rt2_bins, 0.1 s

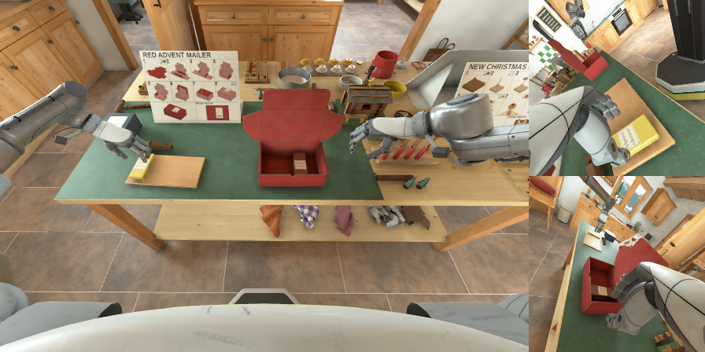R 541 -293 966, 9 15 -99, 50 85 17, 30, tips 15 28 134, 25 74 136, 6 74 136, -12 75 132. L 629 486 843, 5 -1 -100, 7 100 0, 64, tips 12 -11 134, 25 -91 135, 6 -91 135, -11 -92 131. Base. Head 0 54. Camera 127 0 1428, 58 0 -81, 0 -100 0

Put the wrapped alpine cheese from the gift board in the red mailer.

0 128 128 128 128 128 128 182 128 128 128 128 128 128 128 128 128 128 128 128 128 128 118 128 128 128 98 128 128 128 128 128 128 128 128 128 128 128 128 128 128 128 128 128
